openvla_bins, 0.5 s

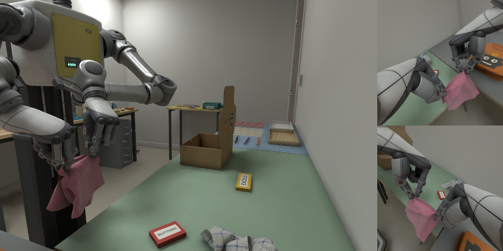R -275 89 481, 1 90 43, 100 1 -6, 0, tips 17 42 133, 18 57 134, 7 48 68, -11 46 60. L -244 68 566, -16 99 -2, -80 -12 59, 0, tips 16 -38 134, 19 -53 135, 7 -49 68, -11 -47 61. Base. Camera 344, 0 -98 -19

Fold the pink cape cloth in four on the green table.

127 127 129 128 128 128 0 128 128 128 128 128 128 128 128 128 128 128 128 127 127 128 128 128 128 1 128 128 128 128 128 128 128 128 128 128 128 128 128 128 128
